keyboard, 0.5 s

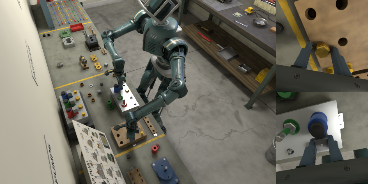R -121 1051 993, 1 100 0, -43 0 90, 25. L -30 1108 604, 1 100 1, 7 -1 100, 42. Base. Camera 1160, 1 75 66, 100 -1 0

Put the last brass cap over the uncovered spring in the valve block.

R> d1 f1 z20 L> w1 x42
